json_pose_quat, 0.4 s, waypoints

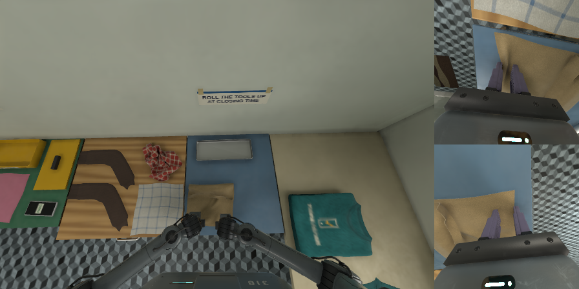R 137 -38 13, 0 0 -100, -100 -1 0, 30. L 145 101 13, 0 0 -100, 100 1 0, 21. Base. Head 0 69. Camera 216 0 919, 36 0 -93, 0 -100 0
{"right": {"position": [0.137, -0.038, 0.013], "rotation": [0.000, -0.710, 0.704, 0.002], "gripper": 0.030}, "left": {"position": [0.145, 0.101, 0.013], "rotation": [0.002, -0.704, -0.710, 0.001], "gripper": 0.021}, "base": [0.000, 0.000, 0.000], "head": [0.002, 1.200]}

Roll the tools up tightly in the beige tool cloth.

{"right": {"position": [0.147, -0.038, 0.011], "rotation": [0.000, -0.710, 0.705, 0.001], "gripper": 0.011}, "left": {"position": [0.154, 0.103, 0.011], "rotation": [-0.001, -0.704, -0.710, -0.002], "gripper": 0.006}}
